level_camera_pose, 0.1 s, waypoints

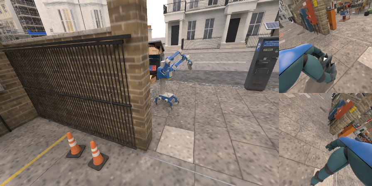R 929 512 2576, 0 100 0, 74 0 -67, 96, tips 15 -12 123, 21 106 124, 4 106 125. L 1147 678 2809, -29 90 -33, -75 0 66, 52, tips 15 -14 125, 21 -78 125, 4 -83 126. Base. Camera 1051, -3 43 90, 100 8 0
R732628894500600500574500433096t500500500i500500500m500500500 L787670952471590467425500566052t500500500i500500500m500500500 B500500500

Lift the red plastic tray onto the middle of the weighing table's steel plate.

R732628893500600500574500433096 L787670952470590467425500566037t501484498i500510499m500506498 B566476475
